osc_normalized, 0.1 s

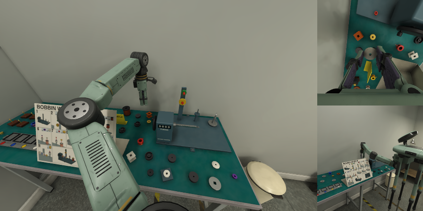R 787 183 189, 1 0 -100, -96 -27 -1, 34. Base. Camera 243 11 555, 80 11 -58, 14 -99 0

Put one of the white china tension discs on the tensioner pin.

[0.000, 0.000, 0.000, 0.000, 0.000, 0.000, 0.56, 0.001, -0.014, 0.000]
